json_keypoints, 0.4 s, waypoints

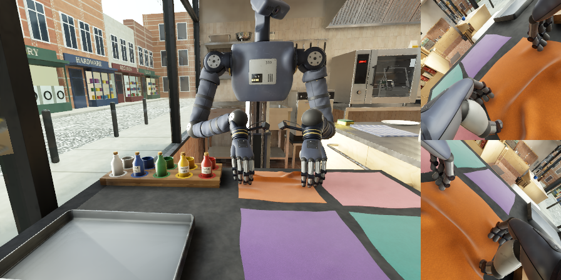R 467 -82 16, 3 0 -100, 99 14 3, 48, tips 15 15 124, 21 78 125, 4 78 125, -12 79 122, -28 81 109. L 476 114 18, 3 -1 -100, -97 23 -3, 48, tips 15 -15 125, 21 -78 125, 4 -79 126, -12 -79 122, -28 -81 109. Base. Camera 1192 -116 325, -97 -12 -23, -12 99 -2
{"right": {"points": [463.3, -82.1, 136.3, 433.6, -86.9, 15.3, 500.7, -77.3, 17.5], "thumb": [15.1, 15.2, 124.2], "index": [20.9, 78.1, 125.4], "middle": [4.1, 77.9, 125.3], "ring": [-12.4, 79.0, 121.7], "little": [-27.6, 80.7, 109.1]}, "left": {"points": [473.0, 114.5, 138.0, 442.8, 121.6, 17.1, 509.3, 105.8, 18.9], "thumb": [15.2, -14.9, 124.6], "index": [21.2, -77.9, 125.3], "middle": [4.3, -78.5, 125.5], "ring": [-12.3, -79.2, 121.9], "little": [-27.5, -80.9, 109.3]}, "base": [0.0, 0.0, 0.000]}

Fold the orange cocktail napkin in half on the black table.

{"right": {"points": [461.6, -81.9, 131.6, 433.7, -87.0, 10.2, 500.4, -76.7, 13.3], "thumb": [14.9, 15.2, 124.1], "index": [21.0, 78.3, 125.1], "middle": [4.1, 78.4, 125.1], "ring": [-12.5, 79.3, 121.7], "little": [-27.6, 81.6, 109.3]}, "left": {"points": [472.3, 113.6, 132.7, 443.0, 121.8, 11.7, 509.1, 105.5, 13.8], "thumb": [15.2, -14.4, 124.6], "index": [21.3, -77.2, 125.3], "middle": [4.2, -78.7, 125.5], "ring": [-12.3, -79.6, 121.9], "little": [-27.4, -81.0, 109.3]}}
